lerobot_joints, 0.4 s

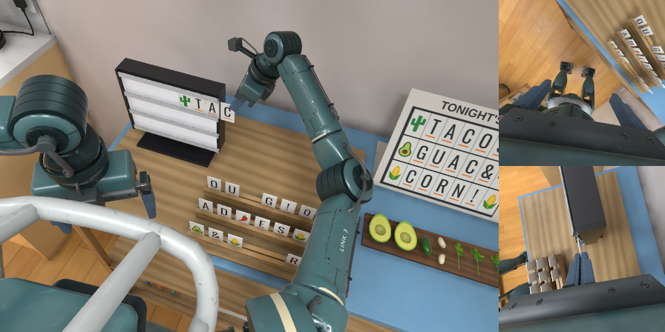R joints 86 39 -56 60 88 -94 -38, 619 -275 260, 23 38 -89, 85 -52 0, 1. L joints 131 15 -83 101 -48 97 -89, 289 -7 379, 0 0 -100, 0 -100 0, 110. Torso joints 419. Base. Camera 15 -125 832, 57 -19 -80, -24 -97 7
{"right_j1.pos": 85.7, "right_j2.pos": 39.3, "right_j3.pos": -56.3, "right_j4.pos": 60.4, "right_j5.pos": 88.4, "right_j6.pos": -94.3, "right_j7.pos": -38.0, "right_grip.pos": 1, "left_j1.pos": 130.7, "left_j2.pos": 14.8, "left_j3.pos": -83.4, "left_j4.pos": 100.7, "left_j5.pos": -47.8, "left_j6.pos": 97.5, "left_j7.pos": -88.8, "left_grip.pos": 100, "t1.pos": 419.4, "forward.pos": 0.0, "left.pos": 0.0, "turn_left.pos": 0.0}

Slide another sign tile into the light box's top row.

{"right_j1.pos": 86.6, "right_j2.pos": 35.3, "right_j3.pos": -56.8, "right_j4.pos": 57.2, "right_j5.pos": 87.0, "right_j6.pos": -93.1, "right_j7.pos": -37.7, "right_grip.pos": 0, "left_j1.pos": 130.7, "left_j2.pos": 14.8, "left_j3.pos": -83.4, "left_j4.pos": 100.6, "left_j5.pos": -47.8, "left_j6.pos": 97.5, "left_j7.pos": -88.8, "left_grip.pos": 100, "t1.pos": 419.4, "forward.pos": 0.0, "left.pos": 0.0, "turn_left.pos": 0.0}
